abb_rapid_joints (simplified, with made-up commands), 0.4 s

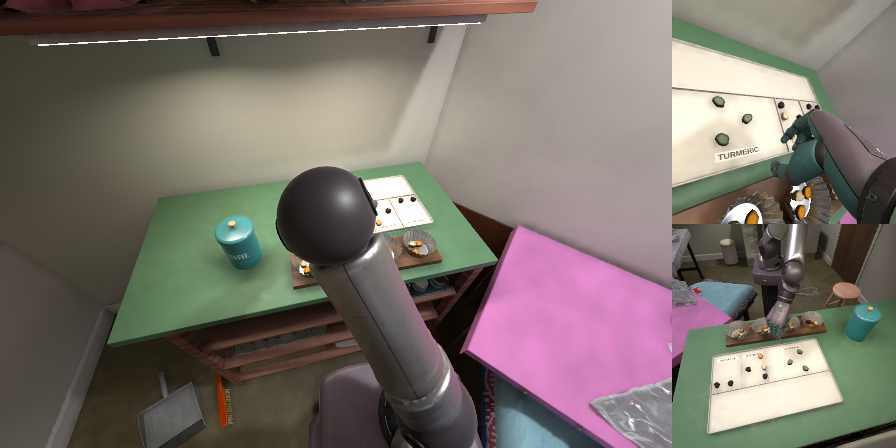R joints -48 36 -45 104 -3 21 47, 579 56 89, -1 0 -100, 87 -50 0, 19, tips 15 23 124, 15 71 126, 6 44 74, -10 40 66, -21 39 60. Torso joints 647. Base. Camera 21 151 691, 67 -3 -74, -5 -100 0
MoveAbsJ [-47.6,35.6,-44.5,104.0,-2.8,21.3,47.0], v10, fine, tool0;
g_MoveTo 19.0;
Set_thumb [15.2,23.4,124.4];
Set_index [15.1,71.2,125.9];
Set_middle [6.4,43.5,74.0];
Set_ring [-9.6,40.1,65.7];
Set_little [-21.2,39.0,59.5];
Set_torso [647.0];
Set_base [0.0,0.0,0.0];

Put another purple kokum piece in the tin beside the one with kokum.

MoveAbsJ [-15.6,39.3,-24.2,90.2,0.6,18.6,25.0], v400, fine, tool0;
Set_thumb [15.4,23.5,124.4];
Set_index [14.8,71.0,125.9];
Set_middle [6.4,43.5,73.4];
Set_ring [-9.6,40.0,65.7];
Set_little [-20.7,39.0,58.8];
